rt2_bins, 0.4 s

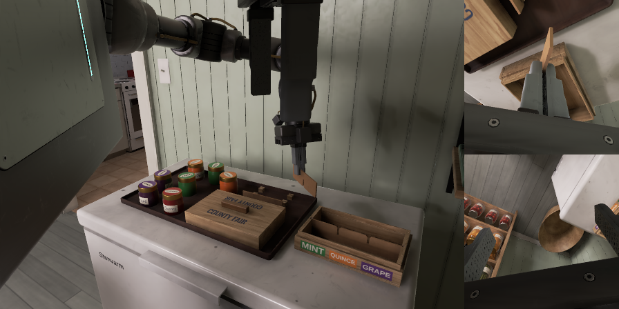R 316 -16 418, 0 0 -100, 0 100 0, 110. L 498 429 141, 2 -21 -98, 99 12 -1, 2. Camera 250 -279 459, 9 93 -34, 99 -11 -4

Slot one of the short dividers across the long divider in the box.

0 128 128 128 128 128 128 0 159 89 128 128 128 70 255
